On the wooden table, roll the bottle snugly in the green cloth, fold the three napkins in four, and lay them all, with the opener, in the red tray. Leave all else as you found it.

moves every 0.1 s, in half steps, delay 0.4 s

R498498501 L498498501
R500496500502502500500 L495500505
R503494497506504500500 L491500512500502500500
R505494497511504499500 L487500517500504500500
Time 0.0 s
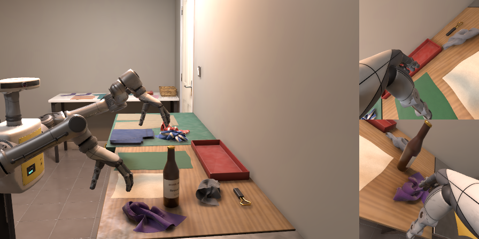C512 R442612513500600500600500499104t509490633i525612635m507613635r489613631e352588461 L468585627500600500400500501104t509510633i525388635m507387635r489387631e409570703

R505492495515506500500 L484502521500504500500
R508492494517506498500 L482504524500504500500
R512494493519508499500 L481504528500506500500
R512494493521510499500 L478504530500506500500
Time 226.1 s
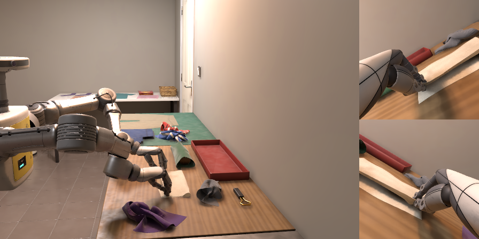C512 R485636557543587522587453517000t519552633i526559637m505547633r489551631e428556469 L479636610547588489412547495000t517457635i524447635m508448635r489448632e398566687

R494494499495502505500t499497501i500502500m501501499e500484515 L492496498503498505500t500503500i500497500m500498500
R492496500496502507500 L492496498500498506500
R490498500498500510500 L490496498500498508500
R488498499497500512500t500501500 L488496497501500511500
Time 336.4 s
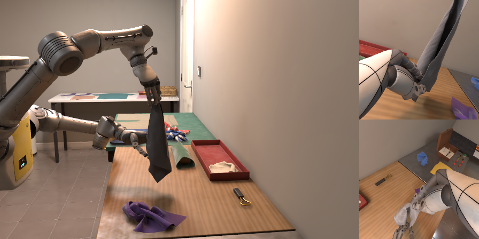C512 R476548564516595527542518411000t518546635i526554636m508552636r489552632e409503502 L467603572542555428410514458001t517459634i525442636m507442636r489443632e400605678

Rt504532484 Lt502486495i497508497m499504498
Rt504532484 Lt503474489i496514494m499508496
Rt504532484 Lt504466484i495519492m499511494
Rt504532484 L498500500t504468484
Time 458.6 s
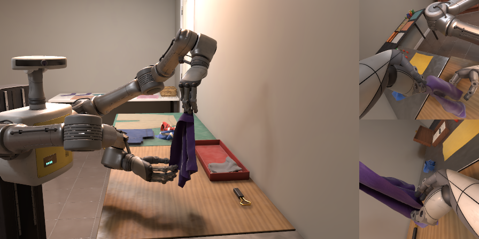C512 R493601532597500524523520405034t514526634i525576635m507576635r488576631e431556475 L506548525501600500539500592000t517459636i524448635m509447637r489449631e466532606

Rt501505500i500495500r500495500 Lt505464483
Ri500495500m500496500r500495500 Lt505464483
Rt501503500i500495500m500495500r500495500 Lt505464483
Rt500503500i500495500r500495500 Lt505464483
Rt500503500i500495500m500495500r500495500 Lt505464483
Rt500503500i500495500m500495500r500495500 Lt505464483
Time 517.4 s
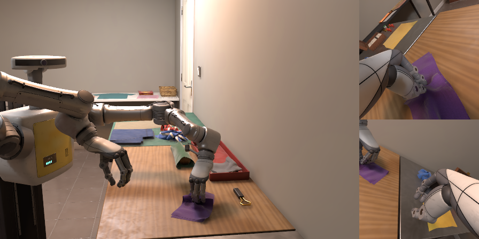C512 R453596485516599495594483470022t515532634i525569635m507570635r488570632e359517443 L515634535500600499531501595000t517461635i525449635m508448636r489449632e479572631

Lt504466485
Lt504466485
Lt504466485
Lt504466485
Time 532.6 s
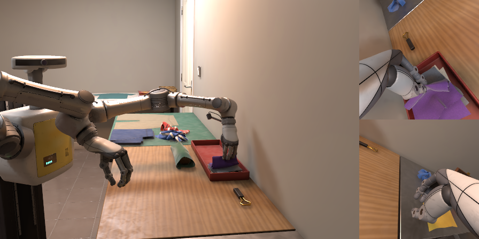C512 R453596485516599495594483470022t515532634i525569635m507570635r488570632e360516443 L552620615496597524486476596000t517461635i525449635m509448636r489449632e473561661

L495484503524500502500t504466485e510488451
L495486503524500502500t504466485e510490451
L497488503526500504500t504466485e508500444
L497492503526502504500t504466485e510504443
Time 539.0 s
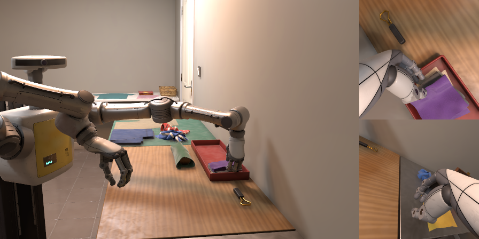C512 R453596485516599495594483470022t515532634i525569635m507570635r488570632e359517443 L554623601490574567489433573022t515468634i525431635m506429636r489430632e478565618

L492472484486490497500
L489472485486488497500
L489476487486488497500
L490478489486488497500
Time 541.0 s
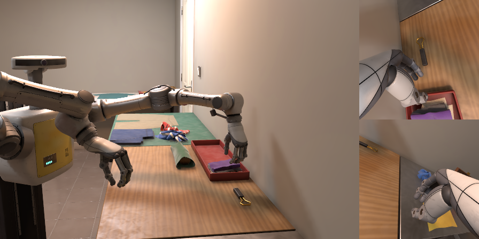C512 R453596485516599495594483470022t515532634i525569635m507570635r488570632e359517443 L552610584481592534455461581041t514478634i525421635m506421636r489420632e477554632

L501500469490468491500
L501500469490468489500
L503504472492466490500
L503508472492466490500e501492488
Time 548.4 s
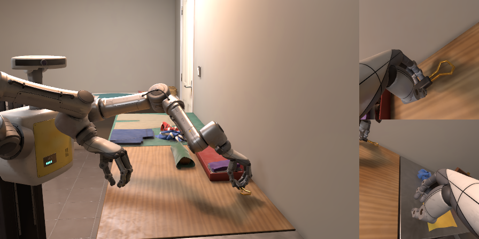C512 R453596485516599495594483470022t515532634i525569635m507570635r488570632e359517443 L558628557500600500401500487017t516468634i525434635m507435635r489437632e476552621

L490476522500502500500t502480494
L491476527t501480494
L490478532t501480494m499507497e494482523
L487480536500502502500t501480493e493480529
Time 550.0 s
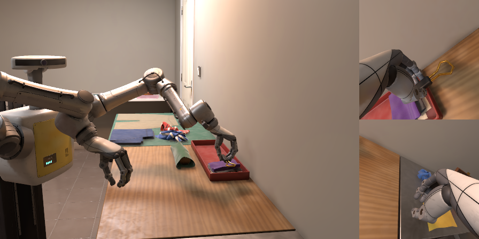C512 R453596485516599495594483470022t515532634i525569635m507570635r488570632e359517443 L548613593500600500400500493017t516468634i524434635m506435635r489437632e467537658

L483500586500506502500t501480494e463500557
L483498586t501480494e461506556
L483500586500504500500t501480494e462508552
L484502582500506500500t501480494
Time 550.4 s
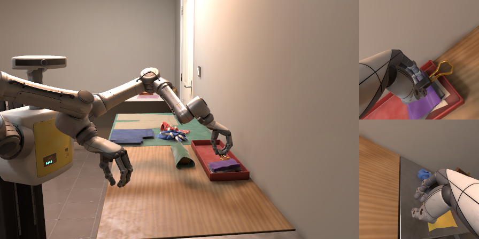C512 R453596485516599495594483470022t515532634i525569635m507570635r488570632e359517443 L545612611500600500400500496017t516468634i524434635m506435635r489437631e460538674

L484500579t501480493
L487500569500504500500t501480493
L492500541t501480494
Lt501480494
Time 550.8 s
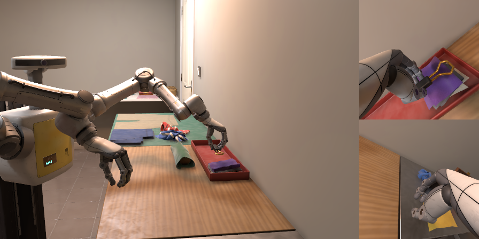C512 R453596485516599495594483470022t515532634i525569635m507570635r488570632e359517443 L542613630500600500400500500017t516468634i524434635m506435635r489437631e451539687

L498498500t501480494
Lt501480494
Lt501480494
Lt500480493
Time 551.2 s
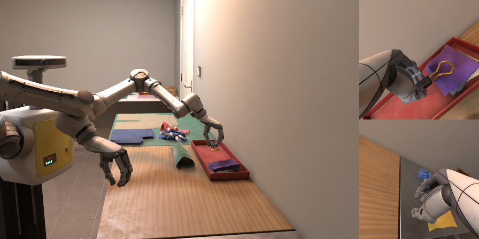C512 R453596485516599495594483470022t515532634i525569635m507570635r488570632e360517443 L540613644500600499400500503017t516468634i524434635m506435635r489437631e444541696

Lt500480493
L497496497t500480494
Lt500480494
Lt500480494
Lt500480494
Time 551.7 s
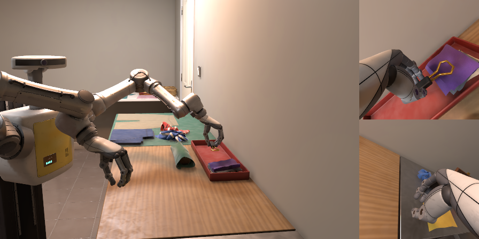C512 R453596485516599495594483470022t515532634i525569635m507570635r488570632e360517443 L540613644500600500400500503017t516468634i524434635m506435635r489437631e443541696

Lt500480494
L497498512t500480493
L493500535500502500500t500480493
L489504551500504500500t500480493
L488510555t500480494
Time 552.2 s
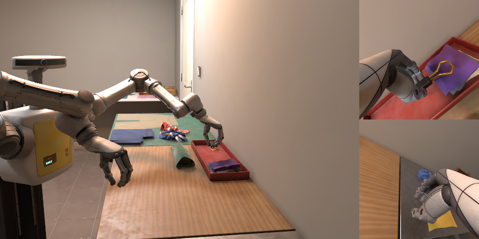C512 R453596485516599495594483470022t515532634i525569635m507570635r488570632e360517443 L540613643500600500400500503017t516468634i524434635m506435635r489437631e443541696

L489516551500502500500t500480494
L490520547500504500500t500480494
L492522539t500480494
L492524531t500480494e495502505
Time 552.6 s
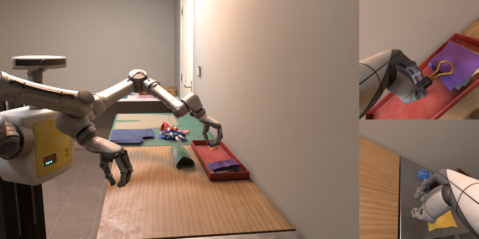C512 R453596485516599495594483470022t515532634i525569635m507570635r488570632e360517443 L539614650500600500400500504017t516468634i524434635m506435635r489437631e440542699

L495524521t500480494
L495522511t500480493
L497524505t500480493
L498524501500502500500t500480494
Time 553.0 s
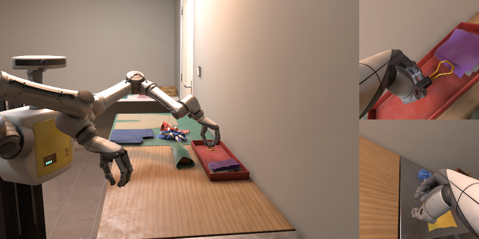C512 R453596485516599495594483470022t515532634i525569635m507570635r488570632e360517443 L538619660500600500400500507017t516468634i524434635m506435635r489437631e436544704

L498524501t500480494
L498522501t500480494
L498520500t500480494
L498516500t500480494
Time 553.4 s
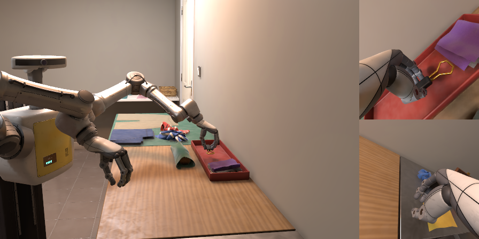C512 R453596485516599495594483470022t515532634i525569635m507570635r488570632e360516443 L537625664500600500400500506017t516468634i524434635m506435635r489437631e436545704

L498514500t500480493
L498510500t500480493
L496510499t499480493
L496508499t499480494
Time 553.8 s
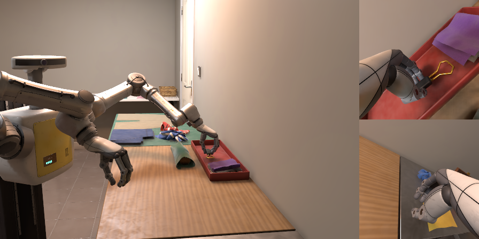C512 R453596485516599495594483470022t515532634i525569635m507570635r488570632e360516443 L537630664500600500400500507017t516468634i524434635m506435635r489437631e437547704

L499506498t499480494
L499504498t499480494
L498504500t499480494
L498504500t499480494
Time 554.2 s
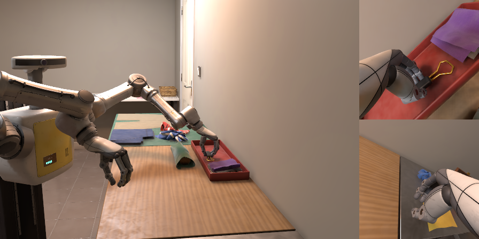C512 R453596485516599495594483470022t515532634i525569635m507570635r488570632e360516443 L537634664500600500400500507017t516468634i524434635m506435635r489437631e438548704

L498502500t499480494
L498502500t499480493
Lt499480493
Lt499480493
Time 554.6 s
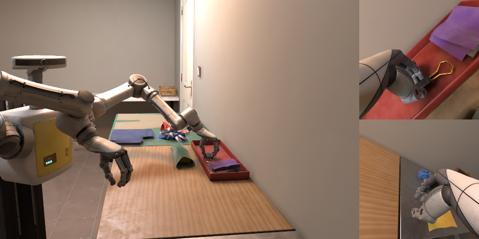C512 R453596485516599495594483470022t515532634i525569635m507570635r488570632e360516443 L537635664500600500400500507017t516468634i524434635m506435635r489437631e439549703

Lt499480494
Lt499480494
Lt499480494
Lt499490498i500504499m500504499r500502499
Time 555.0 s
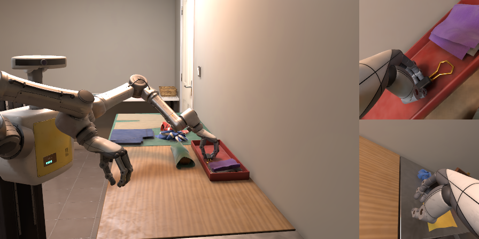C512 R453596485516599495594483470022t515532634i525569635m507570635r488570632e360516443 L537636664500600500400500507017t516468634i524434635m506435635r489437631e439549703

Lt500500499i500500501m500501500r500500501
L498498500500498498500t500500499i500499500m500499500r500499500
Lt500500499r500499500
Lt500499500i500499499m500499499r500499499
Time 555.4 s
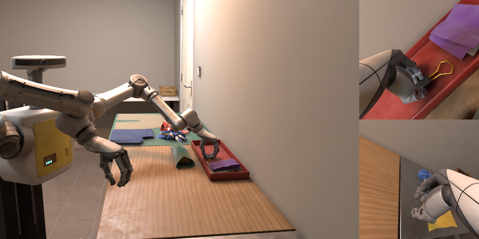C512 R453596485516599495594483470022t515532634i525569635m507570635r488570632e360516443 L537636664500600500400500507017t516468634i524434635m506435635r489437631e439549703

Lt500501500i500498500m500498500r500498500
L496492499t499504500i500495500m500494500r500495500
L496486499m500493500r500492500
L498478500t500502500i500497500m500495500r500492500
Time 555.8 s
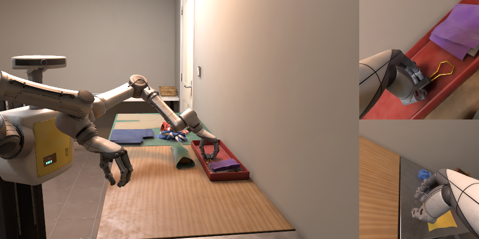C512 R453596485516599495594483470022t515532634i525569635m507570635r488570632e360516443 L537636664500600500400500506021t515470634i525432635m506434635r489435631e439549703

L498472500t500499500i500498500
L498470500r500498500
L496468499
L494466499
L492464500502498500500
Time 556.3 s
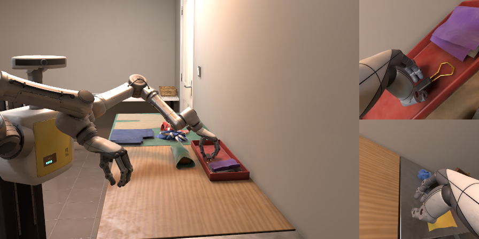C512 R453596485516599495594483470022t515532634i525569635m507570635r488570632e360516443 L537634664501600500400501506030t515474634i525427635m506427635r489427631e438549704

L491464502500496500500e492486500
L491466502500496500500
L491468502
L491474502500498500500
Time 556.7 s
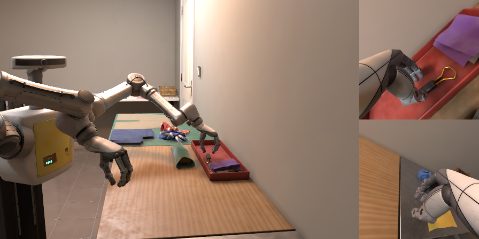C512 R453596485516599495594483470022t515532634i525569635m507570635r488570632e360516443 L537628664500600500400500506030t515472634i525426635m506427635r489426631e436547705

L494482500500498500500
hold
hold
hold
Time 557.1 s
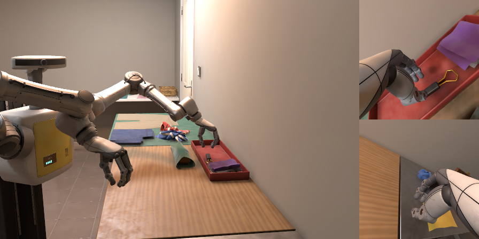C512 R453596485516599495594483470022t515532634i525569635m507570635r488570632e360517443 L535621665500600500400500504030t515472634i525426635m506427635r489426631e433545706

hold
L490492498t500503500i500497500m500497500r500497500
L484488496500498500500t499506500i500494500m500493500r500494500
L478484497500496500500t498509500i500491500m500491500r500491500
L474482498500496500500t498510500i500490500m500490500r500490500
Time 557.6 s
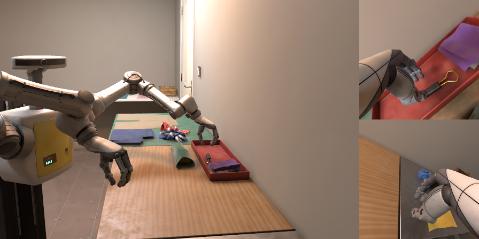C512 R453596485516599495594483470022t515532634i525569635m507570635r488570632e360517443 L535619665500600500400500503030t515472634i525426635m506427635r489426631e432544706

L468480496500496500500t498511500i500490500m500490500r500490500
L465484493500494502500t498511500i500489500m500489500r500490500
L465490493500494502500t498511500i500489500m500489500r500489500
L465494493500496500500t498511500i500489500m500489500r500489500
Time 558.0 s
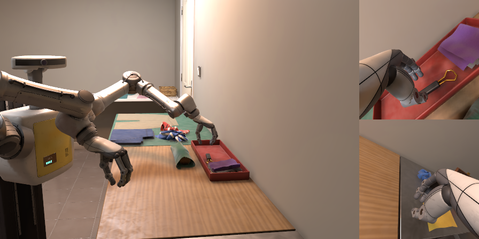C512 R453596485516599495594483470022t515532634i525569635m507570635r488570632e360517443 L532617665500600500400500502042t514478634i525420635m506420635r489419632e430544707

L462494495500496500500t498510500i500490500m500490500r500489500
L460496494500496500500t498510500i500490500m500490500r500490500
L461496492500496500500t499509500i500495501m500491500r500491500
L459498492500496502500i500495500
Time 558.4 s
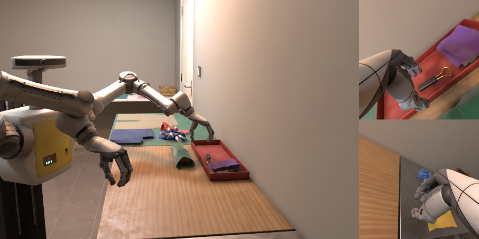C512 R453596485516599495594483470022t515532634i525569635m507570635r488570632e360517443 L525614664500600500400500498070t512492634i525406635m506406635r489406632e425545710

L461498492500496502500
L460498494500494500500
L458500494500494500500
L456504493500496500500
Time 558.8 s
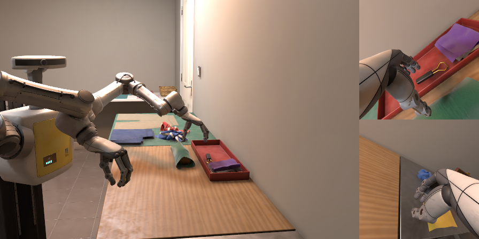C512 R453596485516599495594483470022t515532634i525569635m507570635r488570632e360517443 L517613663501600500400501494097t509506634i525393636m507393635r488392632e420546714

L460508494501496502500
L466512496500496502500
L480514497
L490516498
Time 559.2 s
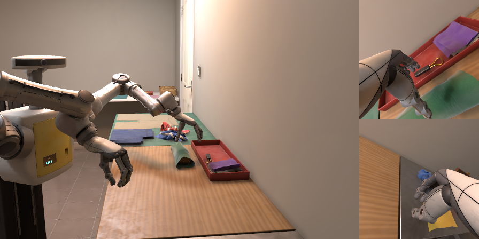C512 R453596485516599495594483470022t515532634i525569635m507570635r488570632e360517443 L508614661501600500400501490101t509508634i525390635m507390635r488389632e414548716

L496516499
L498514500
L498508500
hold
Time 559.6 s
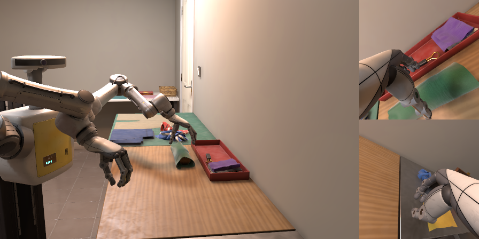C512 R453596485516599495594483470022t515532634i525569635m507570635r488570632e360517443 L502616661500600500401500488101t509508634i525390635m507390635r488389632e411549718

hold
hold
L499502498
L499508498
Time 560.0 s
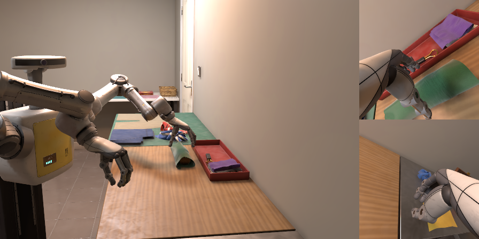C512 R453596485516599495594483470022t515532634i525569635m507570635r488570632e360517443 L502620661500600500401500488101t509508634i525390635m507390635r488389632e411549718

L498514500
L498520501
L498522501
L498522500
L498522500
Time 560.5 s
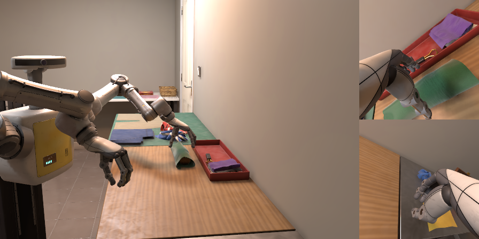C512 R453596485516599495594483470022t515532634i525569635m507570635r488570632e360517443 L502621661500600500401500488101t509508634i525390635m507390635r488389632e412549717

L498520500
L496522499
L498522500
L498522500
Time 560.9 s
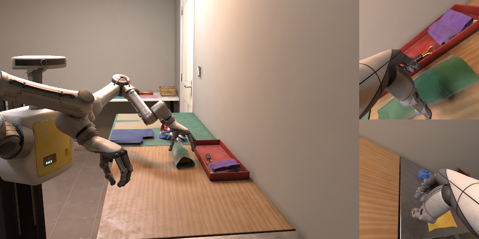C512 R453596485516599495594483470022t515532634i525569635m507570635r488570632e360517443 L502626661500600500401500488101t509508634i525390635m507390635r488389632e413549717

L498522500
L498518500
L498516500502500499500
L498512500
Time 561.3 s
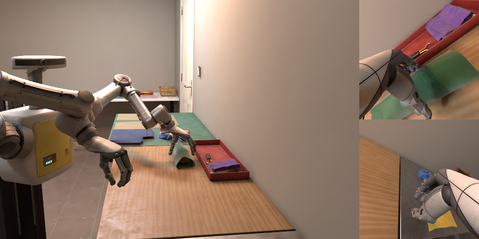C512 R453596485516599495594483470022t515532634i525569635m507570635r488570632e360517443 L502631661500600500401500488101t509508634i525390635m507390635r488389632e415550716

L498510500500500500500
hold
hold
hold
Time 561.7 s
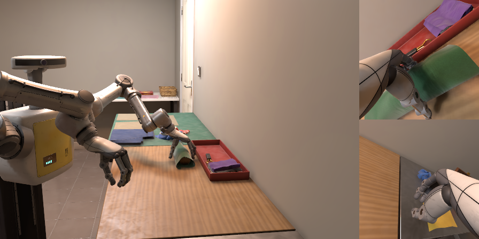C512 R453596485516599495594483470022t515532634i525569635m507570635r488570632e360517443 L502636661500600500401500488101t509508634i525390635m507390635r488389632e417550716

Lt500497500i500504500m500504500r500502500
Lt501496500i500505500m500505500r500504500
Lt501496500i500504500m500505500
Lt501496500i500504500m500505500r500504500
Lt501496500i500505500m500505500r500504500
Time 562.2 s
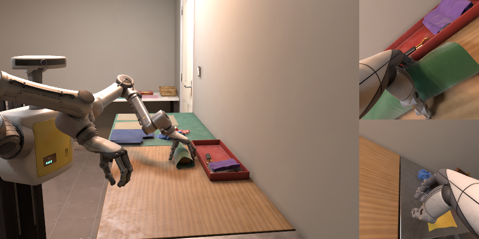C512 R453596485516599495594483470022t515532634i525569635m507570635r488570632e360517443 L502637661500600500401500488101t509508634i525390635m507390635r488389632e418550716

Lt501496500m500505500r500504500
Lt501496500i500504500m500505500r500504500
Lt501496500i500505500m500505500r500504500
Lt501496500m500505500r500504500
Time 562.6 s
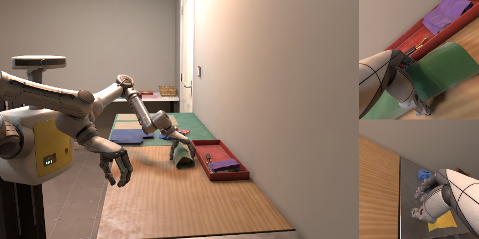C512 R453596485516599495594483470022t515532634i525569635m507570635r488570632e360517443 L502637661500600500401500488090t510502634i525396636m507396635r488394632e418550716

Lt501496500i500505500m500505500r500504500
Lt501496500i500505500m500505500r500504500
Lt501496500i500505500m500505500r500504500
Lt501496500i500505500m500505500r500504500
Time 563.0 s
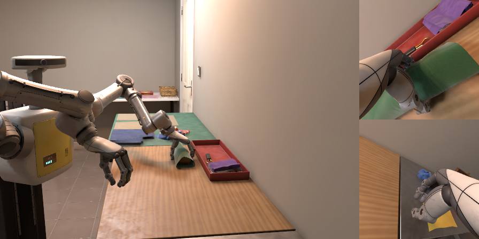C512 R453596485516599495594483470022t515532634i525569635m507570635r488570632e360517443 L502637661500600500401500488078t511497634i525403636m506403635r489399632e418550716

Lt501496500i500505500m500505500r500504500
Lt501495500i500505500m500505500r500505500
Lt501495500i500505500m500505500r500505500
Lt501496500i500505500m500505500r500505500
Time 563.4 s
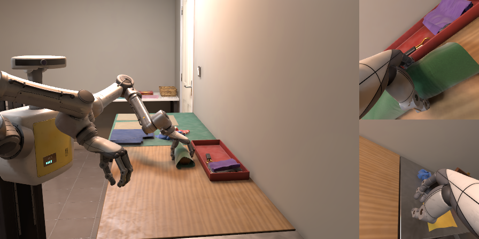C512 R453596485516599495594483470022t515532634i525569635m507570635r488570632e360517443 L502637661500600500401500488066t512492634i525409635m506409635r489404632e418550716

Lt501496500i500505500m500505500r500505500
Lt501496500i500505500m500505500r500505500
Li500505500m500505500r500505500
Lt500499500i500506500m500506500r500505500
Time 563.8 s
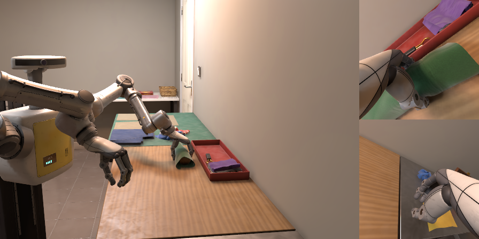C512 R453596485516599495594483470022t515532634i525569635m507570635r488570632e360517443 L502637661500600500401500488055t512487634i525415636m506416635r489410632e418550716

Li500506499m500506499r500506500
Lt500499500i500507499m500507499r500506500
Li500507500m500507499r500506500
Lt500498500r500506499
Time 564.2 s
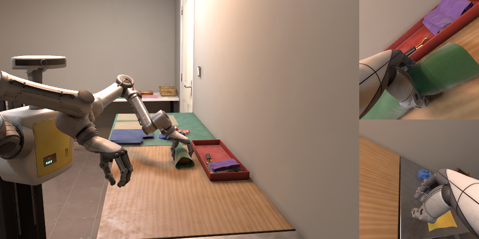C512 R453596485516599495594483470022t515532634i525569635m507570635r488570632e360517443 L502637661500600500401500488050t513486634i525418636m506420636r489417632e418550716

Li500506500m500506499r500507499
Lt500497500i500508499m500507499r500507499
Li499508499
Lt501497500i499508499m500507499r500507499
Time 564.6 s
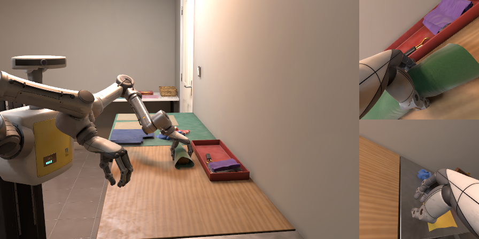C512 R453596485516599495594483470022t515532634i525569635m507570635r488570632e360517443 L502638661500600500401500488050t512490634i525423636m506424636r489422632e418550716

Li499502499m500507499
Li500504499m500502499r500502499
Lt501482500i499510497m500505498r500504499
Lt502470497i498517495m499509496r500505498
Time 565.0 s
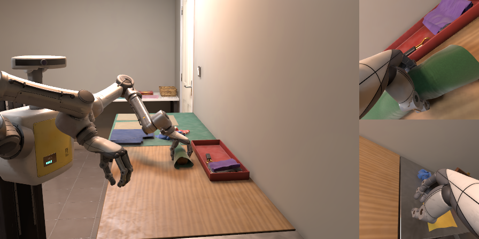C512 R453596485516599495594483470022t515532634i525569635m507570635r488570632e360517443 L502638661500600500401500488051t511494634i525427636m507427636r489426632e418550716

Lt503462494i497521493m499511495r500506498
Lt503463494i498522493m499512495
Lt503466494m500512496
Lt503467495i498521494
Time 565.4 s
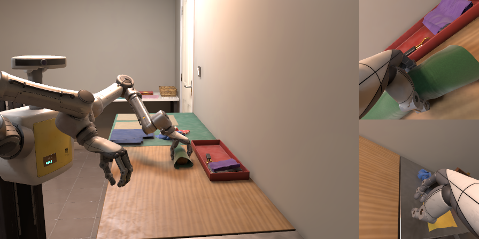C512 R453596485516599495594483470022t515532634i525569635m507570635r488570632e360517443 L502638661500600500401500488050t511494633i525428636m507428636r489426632e418550716

Lt503466494
Lt503466494i497522493m499512496
Lt503466494
Lt503466494
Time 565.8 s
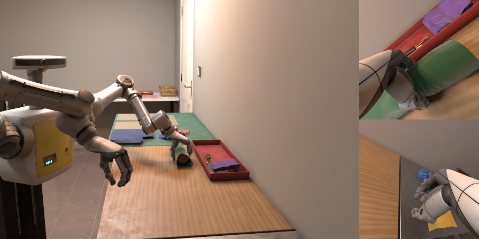C512 R453596485516599495594483470022t515532634i525569635m507570635r488570632e360517443 L502638661500600500401500488042t512488633i526429635m507429635r489426632e418550716

Lt503466494i496522493m500512496
Lt503465494
Lt503465494
Lt503465494
